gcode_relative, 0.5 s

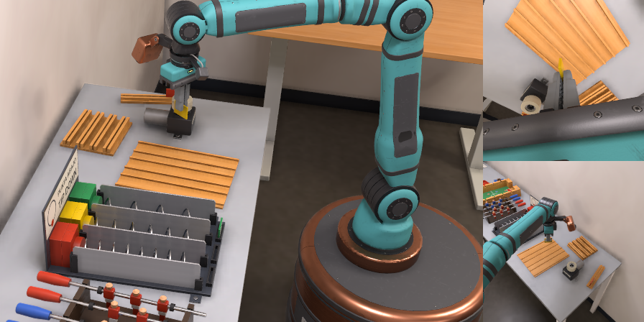R 607 337 989, 1 -1 -100, 43 90 0, 3. Base. Camera 51 1907 2013, 20 -79 -58, -95 -30 9

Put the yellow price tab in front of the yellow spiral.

G91 G1 X-67.0 Y97.9 Z7.0 A0.2 B0.3 C-17.1 S0.0
